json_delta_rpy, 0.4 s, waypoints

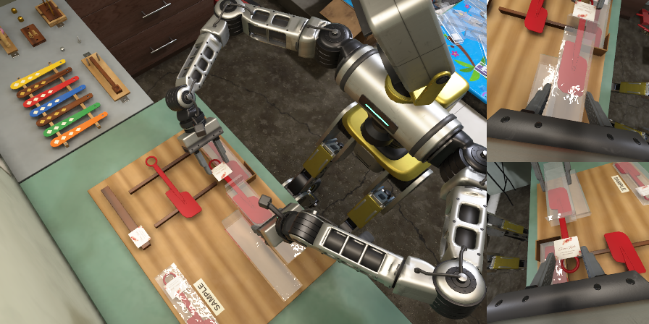R 438 -208 91, -3 71 -71, 100 4 0, 49. L 430 5 92, 2 -50 -87, -100 -5 0, 62. Base. Camera 713 214 1065, -31 -35 -88, -80 60 4

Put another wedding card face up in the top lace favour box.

{"right": {"position": {"x": 0.6, "y": -5.1, "z": -1.5}, "grip": 0.53}, "left": {"position": {"x": 0.1, "y": 0.1, "z": 0.0}, "grip": 0.52}, "base": {"forward": 0.0, "left": -0.1, "turn_left": 0.0}}
